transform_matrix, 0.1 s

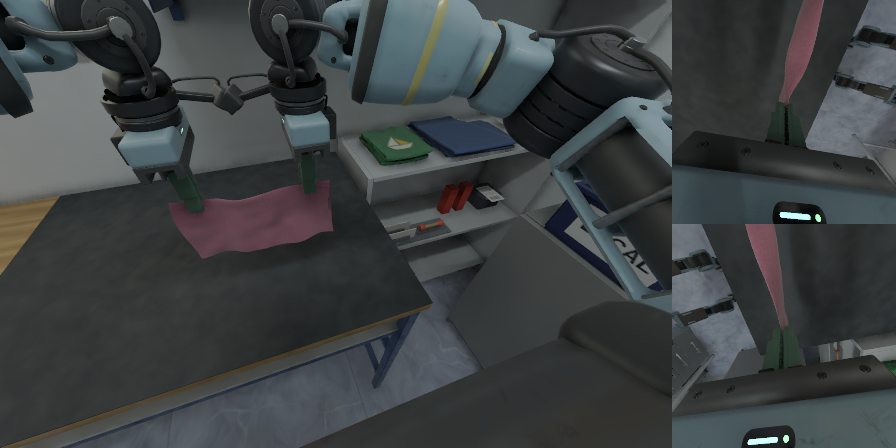R 514 -84 248, -1 0 -100, 100 -1 -1, 2. L 520 90 249, 0 1 -100, -100 1 0, 2. Base. Head -18 45. Camera 185 -25 486, 67 -22 -71, -31 -95 0
right matrix: 0.008 1.000 -0.010 0.514 1.000 -0.008 -0.002 -0.084 -0.002 -0.010 -1.000 0.248; gripper: 0.002
left matrix: -0.005 -1.000 -0.004 0.520 -1.000 0.005 0.012 0.090 -0.012 0.005 -1.000 0.249; gripper: 0.002
base: 0.000 0.000 0.000
head: -0.315 0.788

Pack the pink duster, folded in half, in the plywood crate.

right matrix: 0.008 1.000 -0.011 0.514 1.000 -0.008 -0.002 -0.084 -0.003 -0.011 -1.000 0.248; gripper: 0.000
left matrix: -0.005 -1.000 -0.005 0.520 -1.000 0.005 0.011 0.090 -0.011 0.005 -1.000 0.249; gripper: 0.000
base: 0.002 0.026 0.000
